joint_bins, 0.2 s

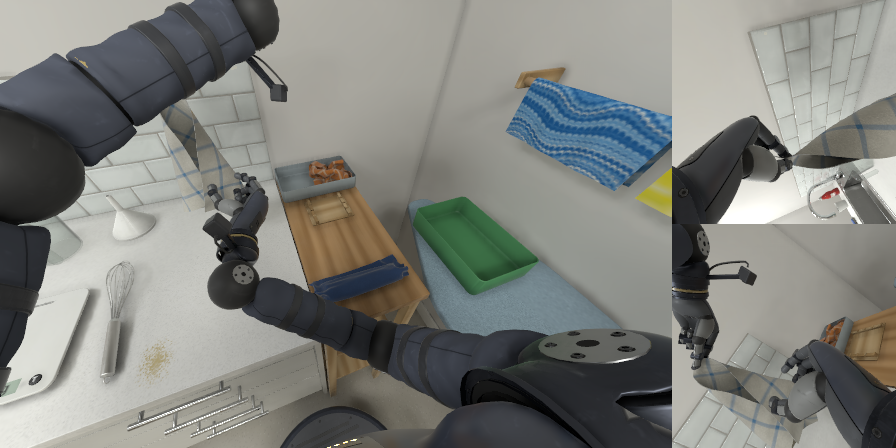R joints 28 -6 -52 107 -62 -75 146, 571 45 1158, 89 44 12, 44 -90 0, 25, tips 15 19 124, 15 74 126, 6 44 74, -10 40 66, -22 39 60. L joints 109 -5 -87 49 32 -105 8, 679 94 1310, 7 89 -44, -100 8 1, 0, tips 13 -41 125, 17 -51 125, 6 -45 63, -10 -43 56, -22 -42 51. Torso joints 729. Base. Head -20 46. Camera 126 -27 1442, 66 -24 -72, -34 -94 0

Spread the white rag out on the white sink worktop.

154 125 118 110 130 108 143 65 128 128 128 128 128 128 128 128 128 128 128 128 128 128 128 128 128 128 128 128 128 128 0 128 128 128 128 128 128 128 128 128 128 128 128 128 128 128 128 128 128 128 128 128
